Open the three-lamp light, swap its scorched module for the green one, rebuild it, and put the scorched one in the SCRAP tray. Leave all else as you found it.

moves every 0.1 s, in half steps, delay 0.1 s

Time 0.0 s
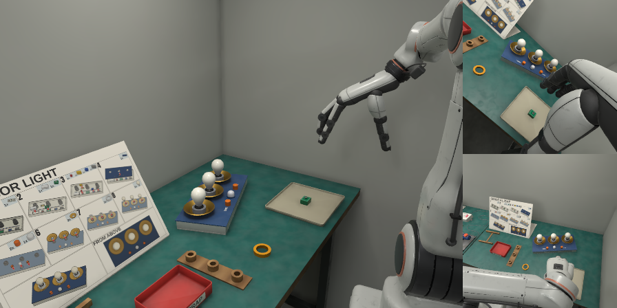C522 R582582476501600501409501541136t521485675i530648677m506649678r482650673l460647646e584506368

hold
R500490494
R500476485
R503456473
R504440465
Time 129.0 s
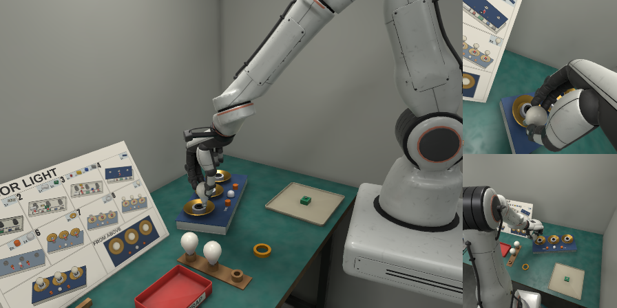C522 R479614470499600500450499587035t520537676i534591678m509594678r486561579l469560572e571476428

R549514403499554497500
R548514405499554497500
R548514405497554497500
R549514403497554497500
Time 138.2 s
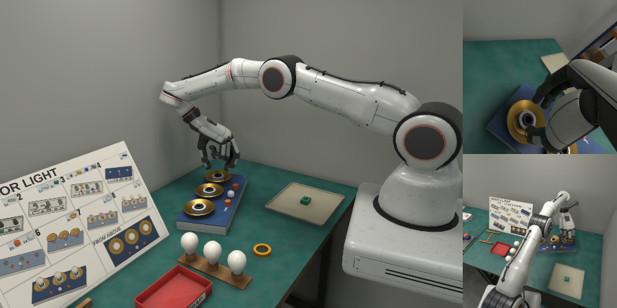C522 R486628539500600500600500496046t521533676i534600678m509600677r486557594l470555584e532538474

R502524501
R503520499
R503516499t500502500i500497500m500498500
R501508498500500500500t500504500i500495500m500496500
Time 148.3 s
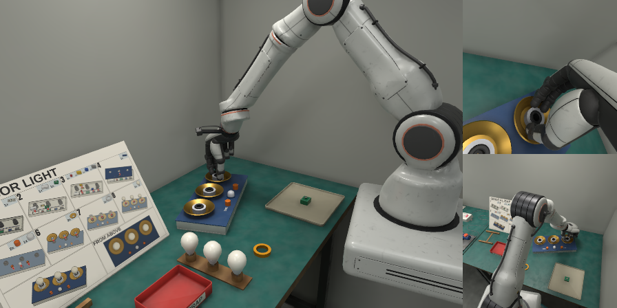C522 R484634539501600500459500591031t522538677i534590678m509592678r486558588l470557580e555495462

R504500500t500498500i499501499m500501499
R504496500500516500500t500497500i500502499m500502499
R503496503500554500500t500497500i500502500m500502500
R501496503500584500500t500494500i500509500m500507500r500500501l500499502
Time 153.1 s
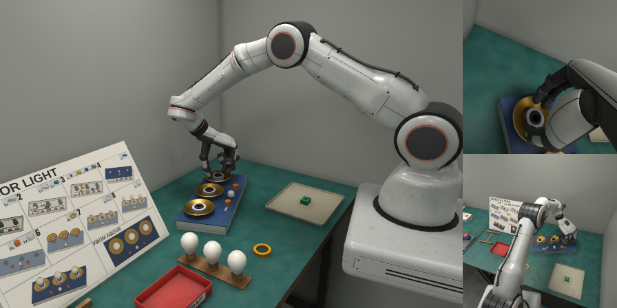C522 R485634540500600501587500549046t522533677i533600678m509600678r486557593l470556583e535518466

R503500499498570499500t500505500i500496500
R502500501497564501500t500505500i500495500m500494500
R502502501497546501500t500504500i500496500m500494500
R503508499t499500500i500495500m500494500
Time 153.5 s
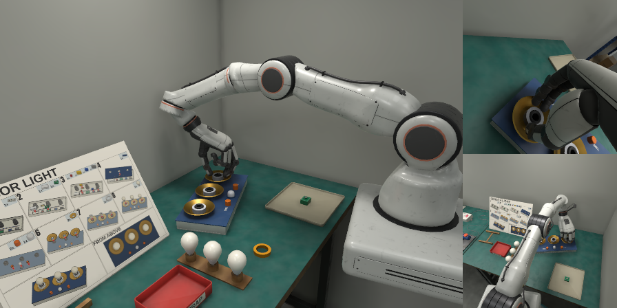C522 R486634540500600500600500499034t521539677i533594678m509593678r486557594l470556585e531538473

R503506499500504500500t500499500i500495500m500500499
R503506499i500495500
Rt500502500i501500500m500498500
Rt501509498i500498499m499495499r500500498l500500499
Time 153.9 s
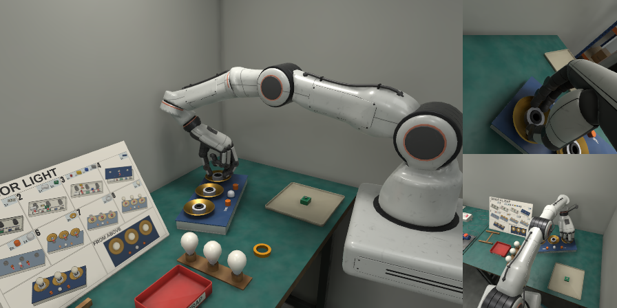C522 R486634540501600500600500495034t521536677i534590678m509593678r486557594l470556585e531543475

Rr500500496l500500497
R502504501499480502500t501510498r500500496l500500496
R502502501499454502500t501509498i499497499m500495499r500500496l500500496
R501502498500440500500
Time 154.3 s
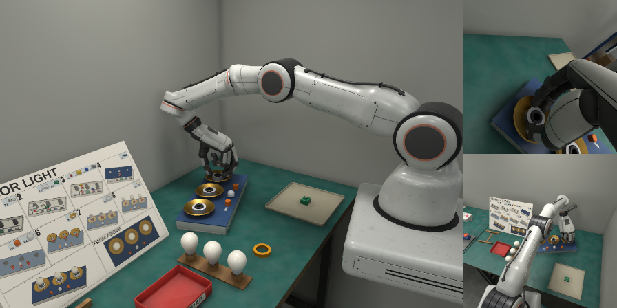C522 R486634540500600500600500506032t521538677i534590678m508592678r486557590l470556581e531540474

R501502498500432500500t500510498r500501497l501501498
R500502500500424500500
R500502500502416501500t499511498i500496499m500495499r500501498l500501498
R500502500502410501500
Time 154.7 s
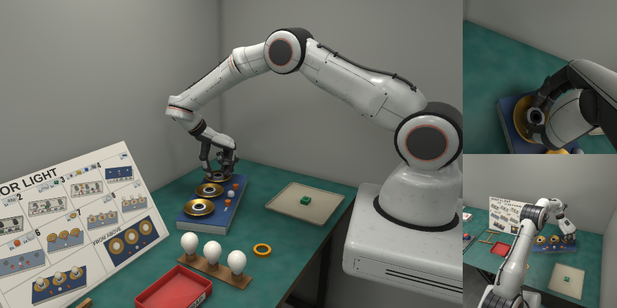C522 R485634540500600499582500557032t522538677i533590678m509591678r486558587l470557579e534521467

R503502499502408501500t500512497m500494498r499501498
R503502499502406501500
R503502499502404501500
R503502499502402501500
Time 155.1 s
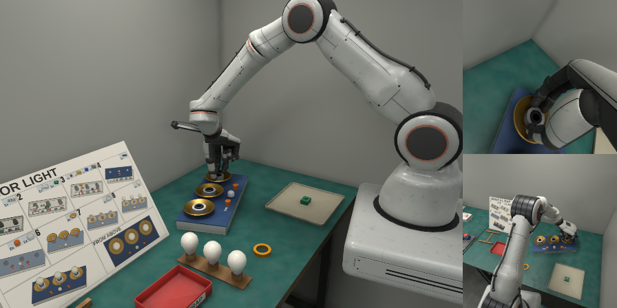C522 R485634539501600500526500597032t522537676i534589678m508591678r486559585l469557577e544504461

R503502499501402503500
R503502497499414502500t499509498i499498499m500497499l501500499
R503502497499448502500t500503500i500499500m500499500l500500499
Rt500499500i500500499m500500499l500500501
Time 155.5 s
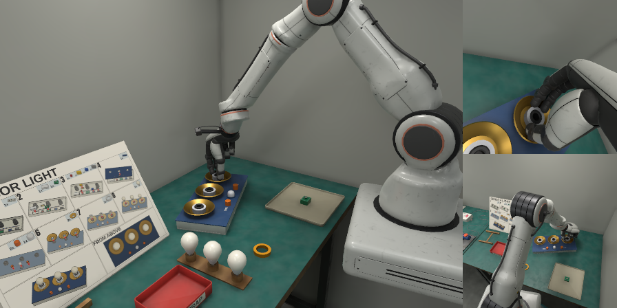C522 R485634539501600500461500592032t522538676i534590678m508592678r485559585l469557577e554495462

R503498499t500498500i500501500m500501500l500500501
R503496499500508500500t499497500i500502500m500501500
R501494503500544500500t500497500i500502500m500502500
R501496503500580500500t500495500i500507500m500507500r500499502l501499501
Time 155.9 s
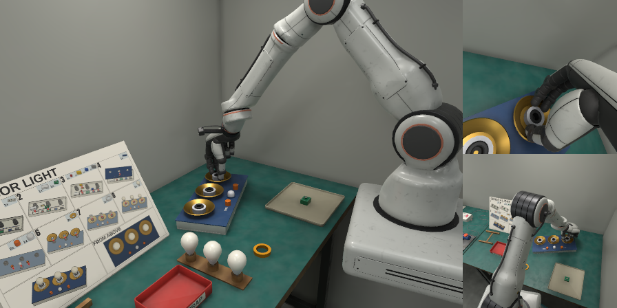C522 R485634539500600500465500594037t522535676i534592678m508593678r485559585l469557577e556494462

R502498501500596500500t500498500i500507500r500498504l501500502
R502498501501598498500r500499506l501500502
R502498501501596498500t499501500r500499506l501500502
R503498499501594498500r500500503l500500502
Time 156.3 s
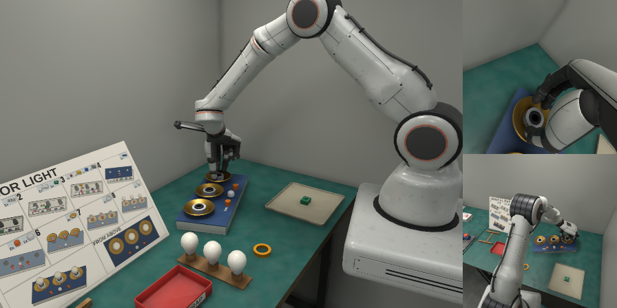C522 R485634540499600500535501594046t522532676i534599678m508599677r486557590l469557580e546501461

R503498499499592497500r500500503l500500502
R501500498499590497500l500500502
R501500498498586499500t500502500i499499500m501498500l501498503
R503500499498576499500t500505500i499496500m501496500
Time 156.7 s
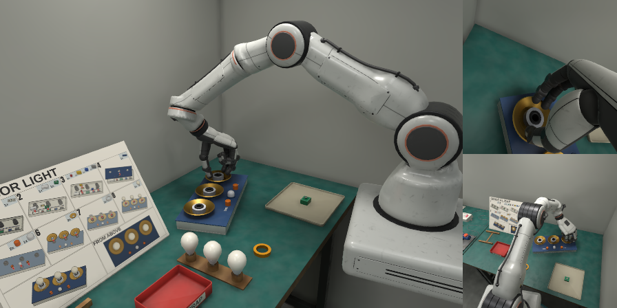C522 R485634540500600501587500549046t521533676i534600678m508600678r486557594l469557582e535517465

R502500501498568499500m500496500l501499502
R502500501497566501500t500504500i500497500m500496500
R502502501497548501500t500504500i500497500m500496500
R504506502499522502500t500504500i500497500m500496500
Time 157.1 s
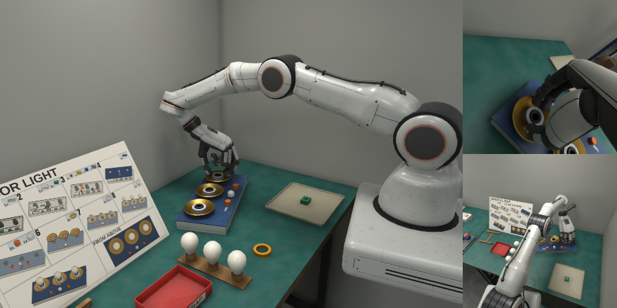C522 R486634540500600500600500500036t521538677i533595678m509595678r486557594l470555585e531537473

R503506499t500499500i500497500m500499500
R503504499500500500500i500497500m500501500
Ri500500501
Rt501509498i500499500m500497499r500500498l501500499
